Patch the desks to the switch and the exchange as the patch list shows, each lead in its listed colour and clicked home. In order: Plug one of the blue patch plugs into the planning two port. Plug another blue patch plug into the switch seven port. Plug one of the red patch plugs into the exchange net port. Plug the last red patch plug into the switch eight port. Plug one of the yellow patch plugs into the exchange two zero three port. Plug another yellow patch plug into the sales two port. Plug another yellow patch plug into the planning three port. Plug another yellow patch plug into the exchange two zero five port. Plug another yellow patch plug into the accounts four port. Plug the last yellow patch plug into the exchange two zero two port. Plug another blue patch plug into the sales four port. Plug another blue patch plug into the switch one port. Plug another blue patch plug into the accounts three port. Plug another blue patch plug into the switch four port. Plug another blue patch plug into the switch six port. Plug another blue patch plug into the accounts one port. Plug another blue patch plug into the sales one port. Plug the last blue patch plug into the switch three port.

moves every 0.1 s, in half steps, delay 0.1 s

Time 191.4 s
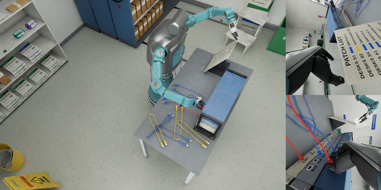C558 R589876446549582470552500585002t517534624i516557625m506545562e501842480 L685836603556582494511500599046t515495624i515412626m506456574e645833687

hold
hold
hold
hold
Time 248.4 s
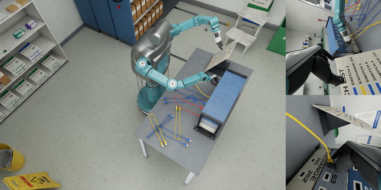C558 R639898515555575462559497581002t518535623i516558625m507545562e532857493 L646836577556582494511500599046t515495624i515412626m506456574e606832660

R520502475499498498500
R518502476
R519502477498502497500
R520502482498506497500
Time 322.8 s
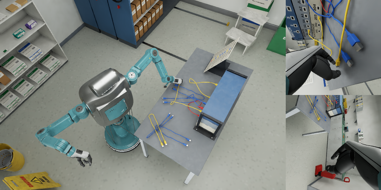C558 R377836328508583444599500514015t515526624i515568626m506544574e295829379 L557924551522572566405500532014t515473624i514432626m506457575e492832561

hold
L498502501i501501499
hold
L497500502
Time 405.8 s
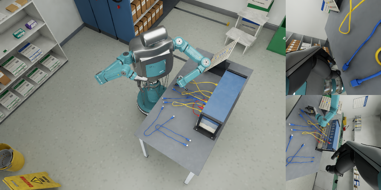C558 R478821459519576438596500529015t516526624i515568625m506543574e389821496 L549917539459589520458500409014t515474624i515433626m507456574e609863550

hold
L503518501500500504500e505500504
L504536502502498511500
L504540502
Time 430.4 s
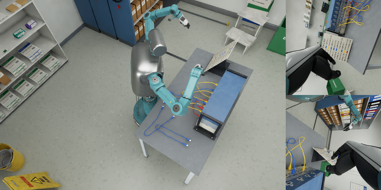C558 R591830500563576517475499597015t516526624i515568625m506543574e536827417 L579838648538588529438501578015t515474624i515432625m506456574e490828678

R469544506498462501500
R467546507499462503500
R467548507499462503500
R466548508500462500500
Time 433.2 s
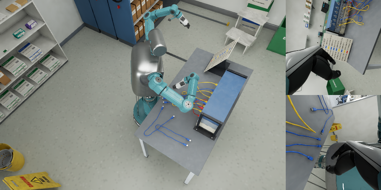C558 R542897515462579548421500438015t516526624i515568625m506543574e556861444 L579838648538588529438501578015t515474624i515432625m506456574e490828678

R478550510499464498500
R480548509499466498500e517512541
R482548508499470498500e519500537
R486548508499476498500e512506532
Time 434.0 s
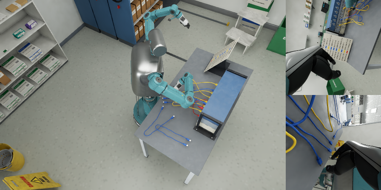C558 R535917517449580533445500417015t516526624i515568625m506543574e559868456 L579838648538588529438501578015t515474624i515432625m506456574e490828678

hold
R500500500
R500504500
R500518500500504500500
R500534500501508502500
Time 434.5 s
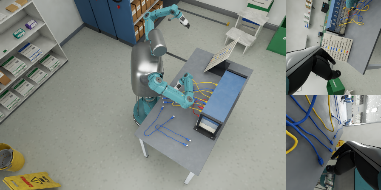C558 R535918517450580534444500417015t516526624i515568625m506543574e559868456 L579838648538588529438501578015t515474624i515432625m506456574e490828678

R500538500501508502500
R501534502
R499528503
R500522500
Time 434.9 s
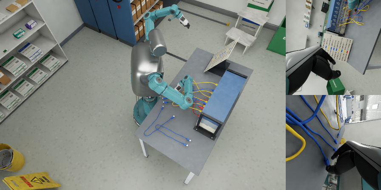C558 R535926518451579536441500419015t516526624i515568625m506543574e557872456 L579838648538588529438501578015t515474624i515432625m506456574e490828678

R499512498
R500504500
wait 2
Rt500504500i500496500
hold
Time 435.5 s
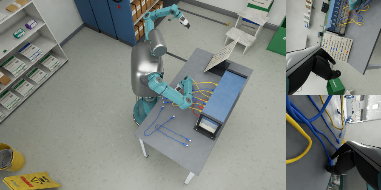C558 R535928518451579536441500419014t515526624i515568625m506543574e557872456 L579838648538588529438501578015t515474624i515432625m506456574e490828678

Rt500504500i500496500
Rt500504500i500496500
Rt500504500i500496500
Rt500504500i500496500
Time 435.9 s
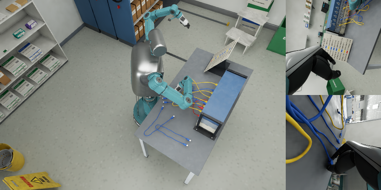C558 R535928518451579536441500419008t515531624i515563625m506543574e557872456 L579838648538588529438501578015t515474624i515432625m506456574e490828678

Rt500504500i500496500
Rt500504500i500495500
Rt501505498i501494498
Rt502515494i503485494m500500497
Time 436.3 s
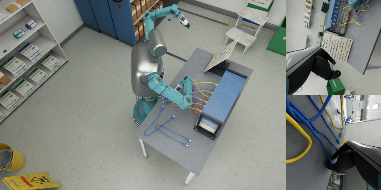C558 R535928518451579536441500419004t515533625i515561626m506543574e557872456 L579838648538588529438501578015t515474624i515432625m506456574e490828678

R500502500t503525489i505476488
Rt502520492i503481492m500500497
Rt501511496i502489496m500500497
Rt501511497i502490497m500500497
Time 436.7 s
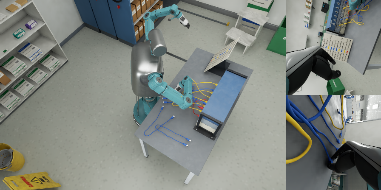C558 R535928518451579536441500419002t515535624i516559625m506543571e557872456 L579838648538588529438501578015t515474624i515432625m506456574e490828678

Rm500500497
Rm500500497
Rt502514495i502487495m500500497
Rt502517494i502484494m500500497
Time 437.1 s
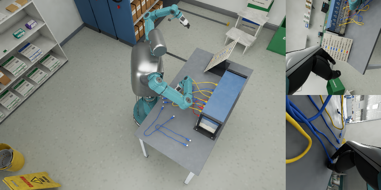C558 R535928518451579536441500419002t515534624i516559625m507544567e557872456 L579838648538588529438501578015t515474624i515432625m506456574e490828678

Rt502520492i503481492m500500497
Rt501512496i502488496m500500497
R500488500t501511497i502490497
R501468502m500501498
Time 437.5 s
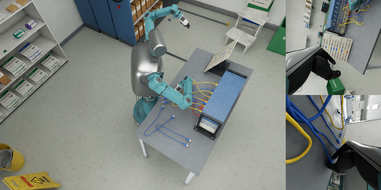C558 R535927518451579536441500419002t515535624i516559625m507544564e557872456 L579838648538588529438501578015t515474624i515432625m506456574e490828678

R505450504500502500500i502489496
R507442508500508500500
R509440511500516500500
R509446511500526500500e503474477
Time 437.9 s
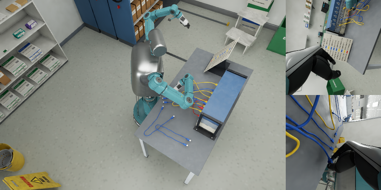C558 R536916519453579539436500423003t515535624i516559625m507545563e558868454 L579838648538588529438501578015t515474624i515432625m506456574e490828678

R510450510500534500500e498474469
R510452510500538500500e494478466
R511456512501538502500t502513496i502488496
R511458515501538502500t501511496i501489496
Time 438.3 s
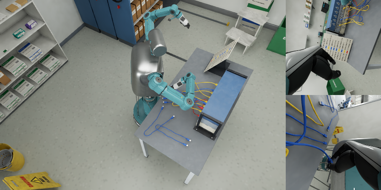C558 R539905522465580550418500443003t515535624i516559625m507545563e558863448 L579838648538588529438501578015t515474624i515432625m506456574e490828678

R511458515501538502500
R511460515500538500500
R513462515500538500500t502513496i502488496
R513462515500538500500t502511497i502490497
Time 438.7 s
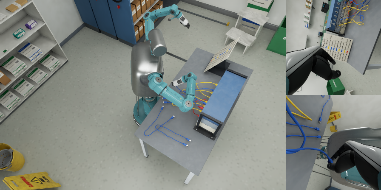C558 R542897526481580557405500468003t515534624i516559625m507545563e556860442 L579838648538588529438501578015t515474624i515432625m506456574e490828678

R512462516501538502500
R513462518501538502500e492476474
R514464517502538499500i501489496e492478477
R514466517502538499500e491482480
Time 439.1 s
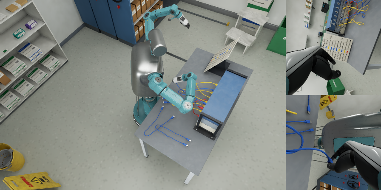C558 R546889529497580561400500495003t515535624i516560625m507545563e554856437 L579838648538588529438501578015t515474624i515432625m506456574e490828678

R514468517500538500500
R516468516500538500500
R518472515500538500500
R519474512501538502500
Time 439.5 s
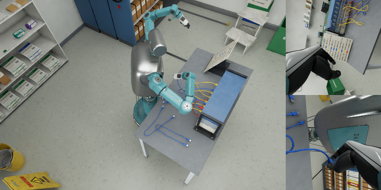C558 R550882533515580558403500524003t515534624i516559625m507545563e552853434 L579838648538588529438501578015t515474624i515432625m506456574e490828678

R520476511503538501500
R523478512502540499500
R523478512500538500500
R522480510500538500500
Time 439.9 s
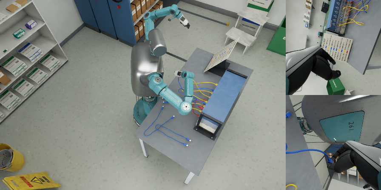C558 R555877535530580553413500550003t515534624i516559625m507545563e551850432 L579838648538588529438501578015t515474624i515432625m506456574e490828678

R527482510500538500500
R527484510500538500500
R528484509500538500500e505480497
R530486508500538500500
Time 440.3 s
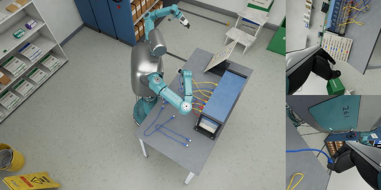C558 R561874537544580542431500572003t515534624i516559625m507545563e552846432 L579838648538588529438501578015t515474624i515432625m506456574e490828678

R532488507500538500500
R532490507500538500500
R535492505500540500500
R537492504500540500500
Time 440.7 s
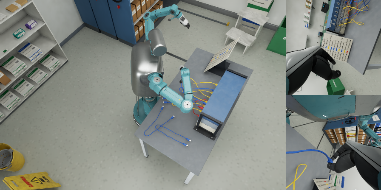C558 R569871538554580528454500589003t515534624i516559625m507545563e555844434 L579838648538588529438501578015t515474624i515432625m506456574e490828678

R539494503500538500500t501513496i502488496
R543496503502538499500t501511496i502490496
R545498502502540499500
R547500501500538500500t501513496i502488496
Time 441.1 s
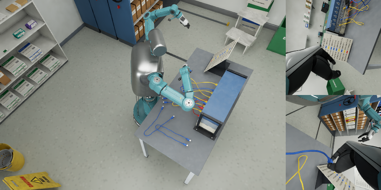C558 R578871538559580512481500598003t515534624i516559625m507545563e558845438 L579838648538588529438501578015t515474624i515432625m506456574e490828678

R549502502500538500500t501515495i502485495
R555504499500538500500t502514496i502487496
R555504496500538500500t502512496i502488496
R555504496499538498500t502511496i502489496
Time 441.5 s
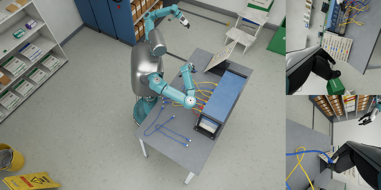C558 R590871537560580495508500600003t515535624i516559625m507545563e562847445 L579838648538588529438501578015t515474624i515432625m506456574e490828678

R557506495499538498500
R561506493500540500500t501514495i502486495
R564506491500540500500t502517494i503484494
R567506489500538500500t502520493i503482493e515496530
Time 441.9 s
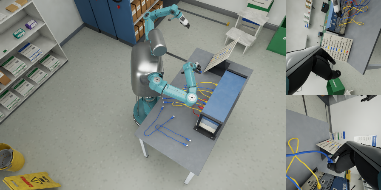C558 R602873534556580478537500593003t515534624i516559625m507545563e565848452 L579838648538588529438501578015t515474624i515432625m506456574e490828678

R573508486499534498500t503522491i503479491
R577508481499532498500t503520493i503480492
R577510474500524500500t503522491i504479491
R575508471t503524490i504477490
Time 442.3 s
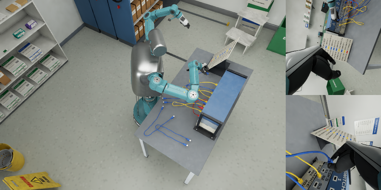C558 R618874530549580466557500582002t515535624i519559625m507545563e567848456 L579838648538588529438501578015t515474624i515432625m506456574e490828678

R569510467t504526489i502476488
R560508468
R550506474
R540506477
